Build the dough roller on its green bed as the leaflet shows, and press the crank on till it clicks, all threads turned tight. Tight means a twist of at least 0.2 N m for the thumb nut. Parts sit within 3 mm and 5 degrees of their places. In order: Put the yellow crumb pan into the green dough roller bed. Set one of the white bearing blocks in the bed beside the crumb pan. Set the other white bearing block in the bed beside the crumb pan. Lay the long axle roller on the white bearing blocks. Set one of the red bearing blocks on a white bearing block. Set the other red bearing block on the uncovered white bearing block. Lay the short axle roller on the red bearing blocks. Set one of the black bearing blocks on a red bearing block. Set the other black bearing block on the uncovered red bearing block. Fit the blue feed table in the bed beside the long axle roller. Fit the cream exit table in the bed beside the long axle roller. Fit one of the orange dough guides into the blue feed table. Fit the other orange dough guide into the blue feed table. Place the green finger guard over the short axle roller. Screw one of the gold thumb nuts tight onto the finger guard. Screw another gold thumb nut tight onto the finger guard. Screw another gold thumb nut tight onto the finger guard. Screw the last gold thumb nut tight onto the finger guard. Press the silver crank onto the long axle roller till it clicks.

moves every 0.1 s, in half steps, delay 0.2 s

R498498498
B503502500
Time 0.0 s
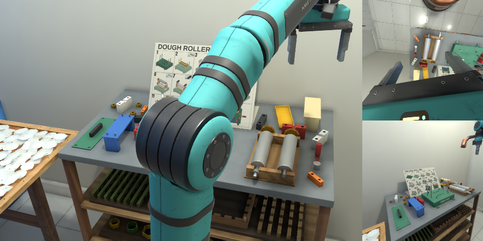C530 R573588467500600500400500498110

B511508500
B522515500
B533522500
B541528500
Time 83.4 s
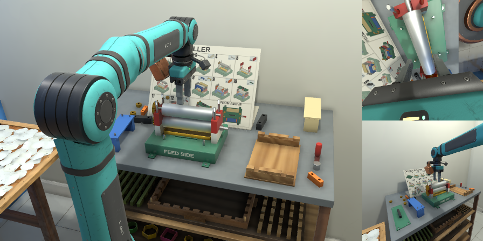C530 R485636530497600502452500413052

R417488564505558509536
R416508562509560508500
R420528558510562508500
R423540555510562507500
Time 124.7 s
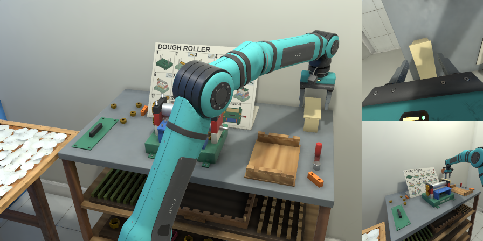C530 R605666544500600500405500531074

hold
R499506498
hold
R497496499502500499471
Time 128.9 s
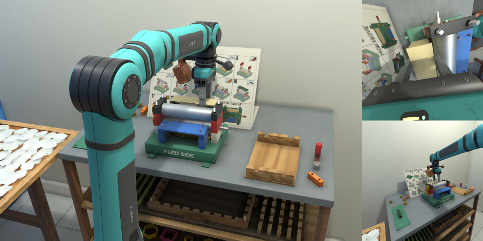C530 R508652537496599489467488406057

R497496499
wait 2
R497502497
R495506498499498503500
R495508498
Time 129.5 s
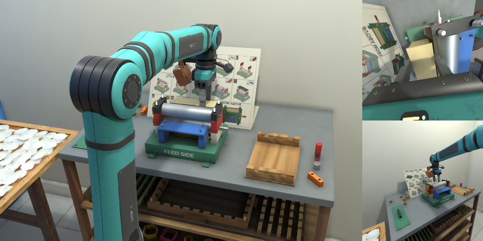C530 R507653537496599489467488406057

R497508499
R499508498
R499508498
R497508497
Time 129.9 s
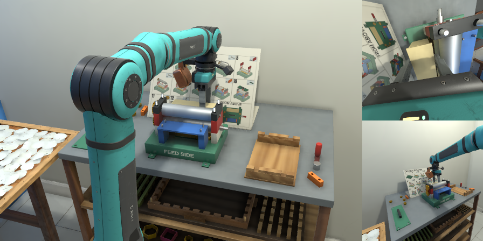C530 R507655537495599488468487406057

R497508497
R497508497
R497510497
R497510497
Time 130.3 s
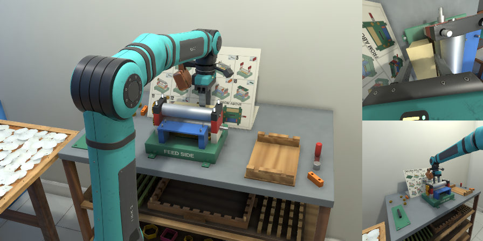C530 R507657537495599488468487406057

R499508498
R499506498
R499496498
hold
hold
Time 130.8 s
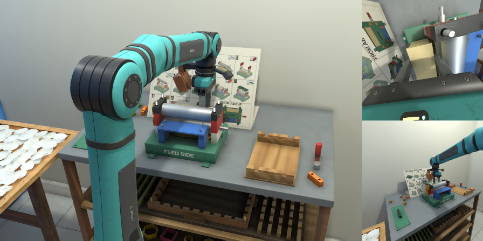C530 R507658537495599488468488406057

hold
hold
hold
R499496498500498500510
R499498498500498500505
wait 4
R497498499500500500500
R498486501
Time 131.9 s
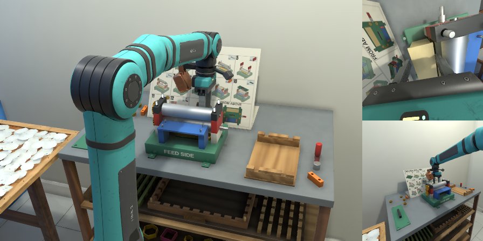C530 R507658537495599488468487406062

R499468503
R506436500500502500500
R514402493503506501500
R532388470503512501500
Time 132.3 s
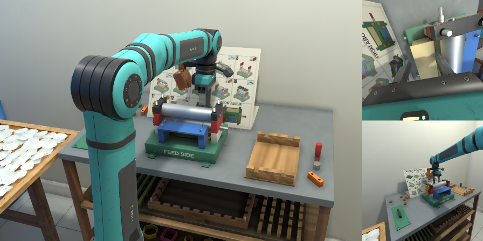C530 R508653537495599488468487406062

R554396436505516502468
R572426408505522502500
R585454391506526504500
R590486389506528504500
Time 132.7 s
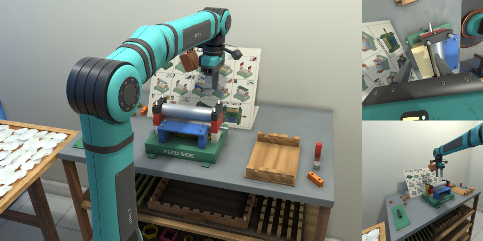C530 R517635528492599492459489409037

R595508391506530504500
R594524394508530502500
R596534397508532502500
R597542401508532501500
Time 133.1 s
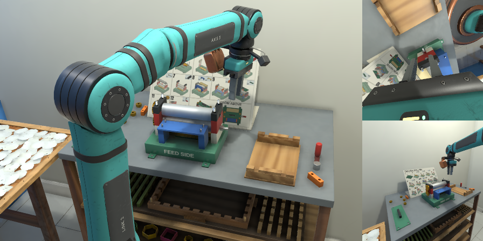C530 R534635508488599498443492418030

R599548406508534501500
R600552408508534501500
R604554409508532500500
R604558411506532500500
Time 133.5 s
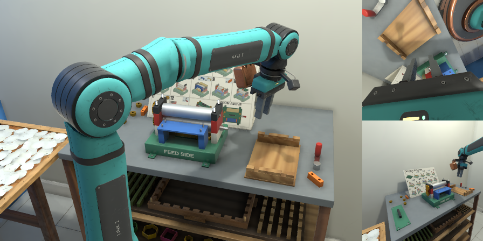C530 R553643490487599507427495432030

R608560413506530500500
R604564416507528498500
R601574419507526497500
R583580434506522499500
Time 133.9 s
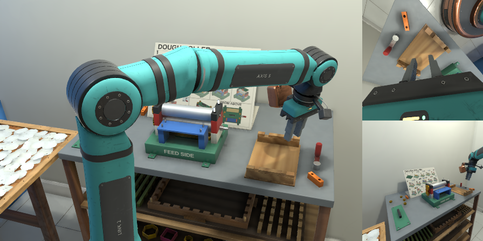C530 R572654474488598514415498447030

R561586457504516498500
R534576477503510499500
R512556493501506498500
R503532499
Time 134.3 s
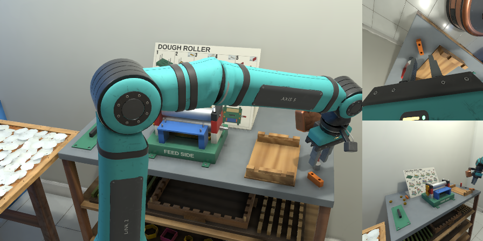C530 R585670465490598519410499457030

hold
hold
hold
R498498499
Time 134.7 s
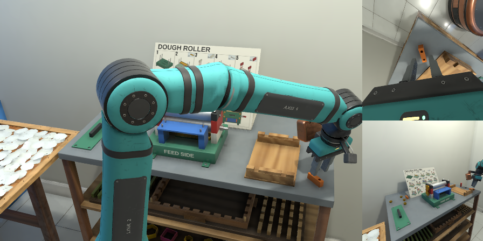C530 R586674465491598519409500458030

R497506501
R497516503
R494528504
R494532504
R494528504
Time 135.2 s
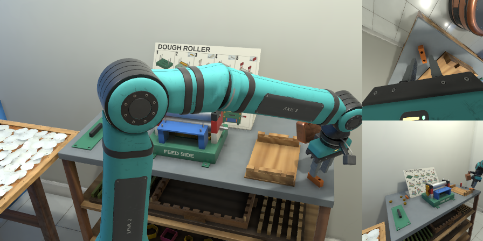C530 R585677466491598519409500458030

R497520503
hold
hold
hold
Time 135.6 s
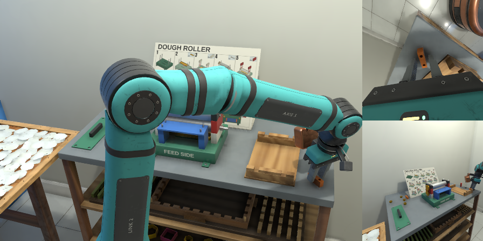C530 R585681467491598519409500458030

R498498499500500500470
hold
hold
hold
hold
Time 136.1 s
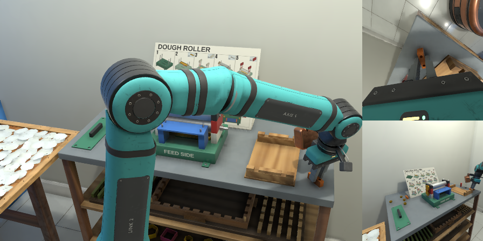C530 R585682467491598519409500458013

hold
R496480498
R494460499
R482430505501504498500
R463408514500510500500
R436396526500518500500
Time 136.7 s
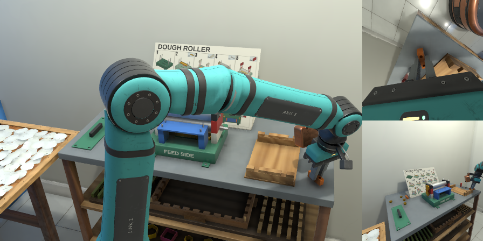C530 R584677467491598519409500458013

R415398536500522500500
R402406541502526501500
R398412543502528501500
R395418544502530501500
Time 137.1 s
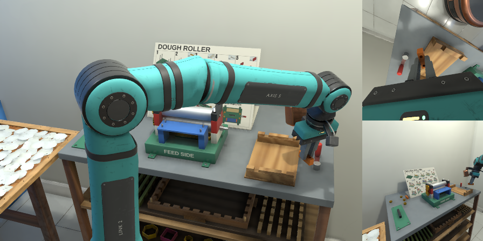C530 R572659473494598519405500469013

R394420546500532500500
R393424547500532500500
R392426548502532500500
R391430549502532500500
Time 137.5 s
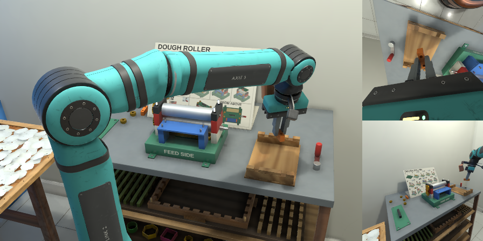C530 R553644481498598520401501489013

R390434551502532500500
R387442552502532502500
R384454555502530502500
R381476560502528502500
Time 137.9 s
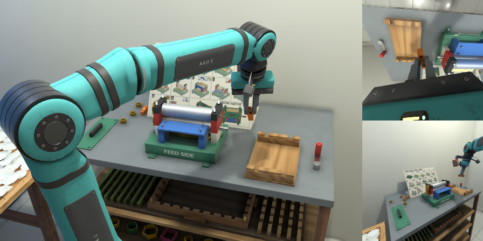C530 R530630492504598520401501513013

R381502562500524500500
R397544554500520502500
R422580542501514502500
R456596522502508501500
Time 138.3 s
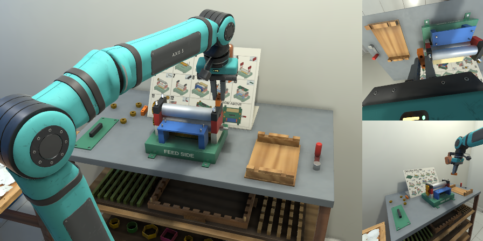C530 R511629502507598519404501528013

R482592508
R496570499
R499546498
R499522498
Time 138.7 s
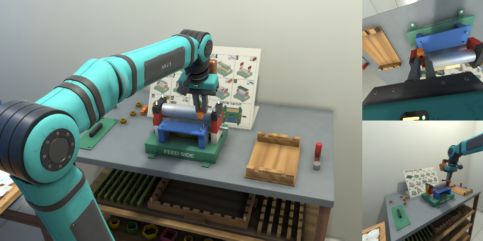C530 R503645506507598520405500532013

hold
hold
hold
hold
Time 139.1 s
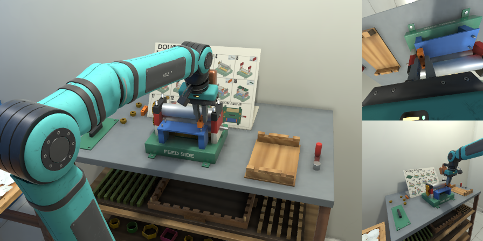C530 R503650506507598520405500532013

hold
R502498499
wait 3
R499498496
R499502496
R498506494
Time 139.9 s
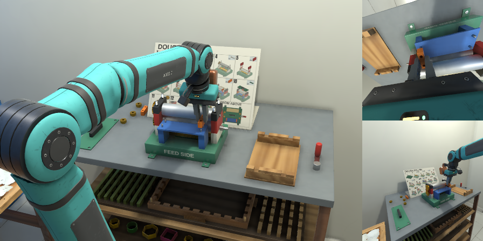C530 R503650506507598520405500532013

R499510496
R499510496
R499510498498500501500
R499508498
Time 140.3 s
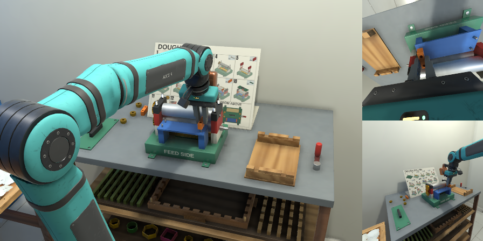C530 R503652506507598520405500532013

R499508498
R499510498
R499510498
R499508498
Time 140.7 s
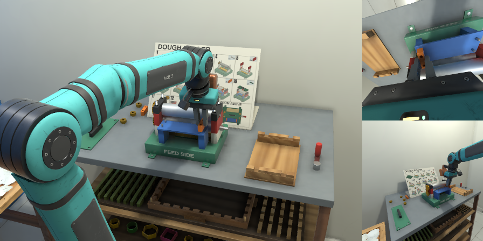C530 R503654506507598519405500532013

R499504498
hold
hold
R499500498500500500510
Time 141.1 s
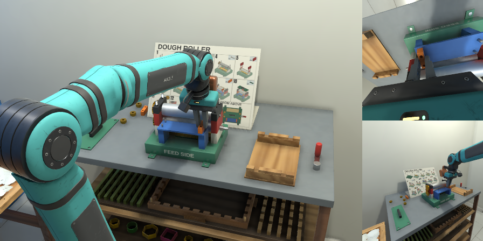C530 R503655506507598519405500532013

R499500498500500500508
hold
hold
R499490496
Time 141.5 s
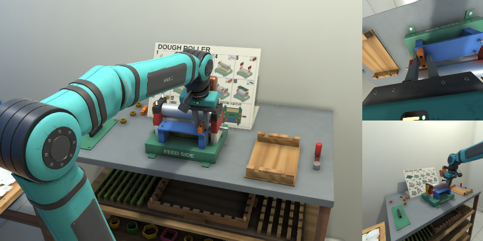C530 R503655506507598519405500532021

R498474494
R490448495500496500500
R477418500498490501500
R458406518498480501500
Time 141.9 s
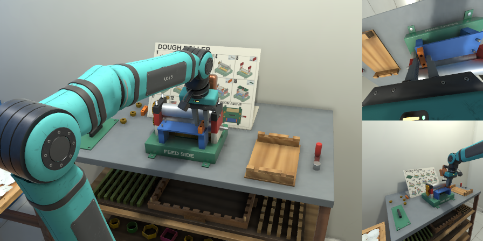C530 R503651506507598519405500532021

R436410543496470501500
R418430564492462502540
R408448575492456502540
R407466579492452501539
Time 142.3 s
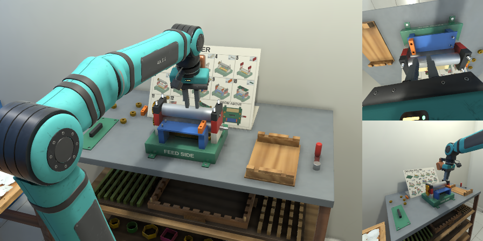C530 R492635512503598517401501515029

R408478579492450501500
R410488580490448502500
R411496581490446501500
R415504583490444500500
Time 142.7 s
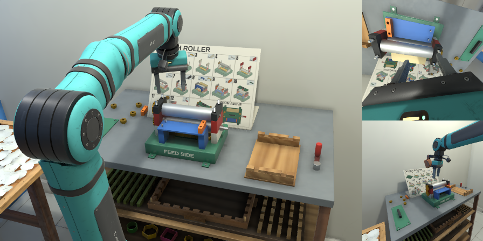C530 R475630527499599512401501483068

R418512584492444498500
R423520585492444497500
R424526586493444497500
R430530589491444495500
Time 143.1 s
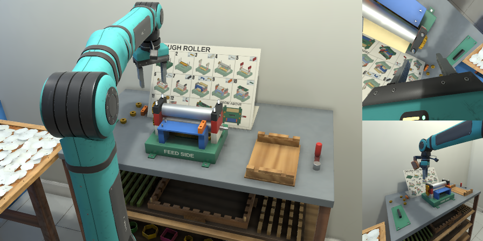C530 R458633545498600504416500446068

R436536590492444494500
R444544592494446495500
R453552595494448494500
R464560599497452493500
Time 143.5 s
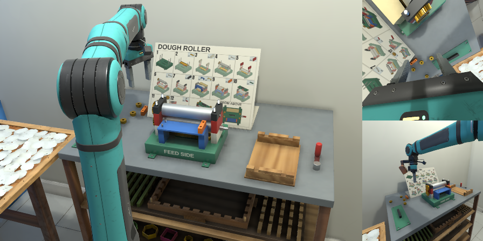C530 R448639560501600499437500422068

R476570601497454492500
R489580594497460495500
R504592584498464496500
R513598559499474496500
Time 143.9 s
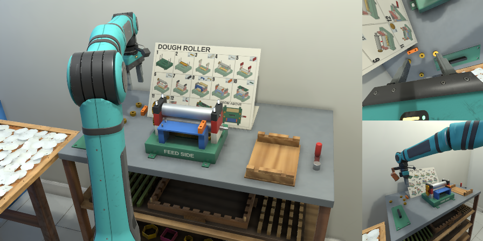C530 R443654581506600497466499406068

R514596531
R510578507
R506554498
R503530497
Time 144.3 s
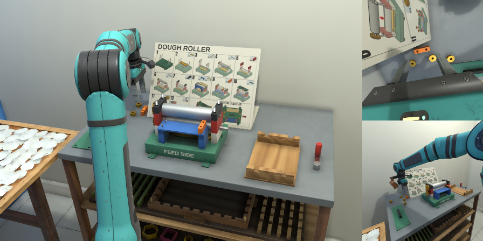C530 R445670587508600497474499403068

hold
hold
hold
R502508499
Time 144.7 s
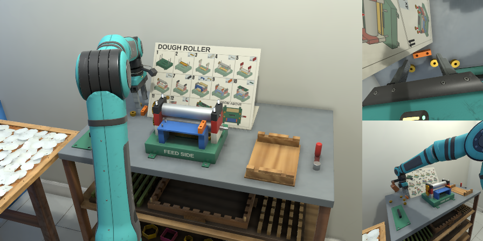C530 R445674587508600497474499403068

R502518499502500499500
R504530499
R503534497
R503530497
R501520498
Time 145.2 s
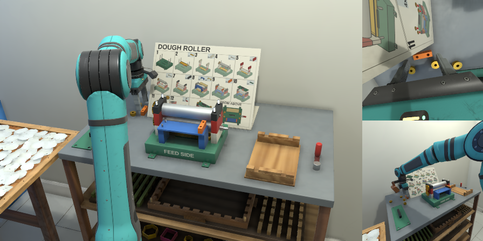C530 R446678587508600498474500403068

hold
R499502498
hold
R499498498500500500472
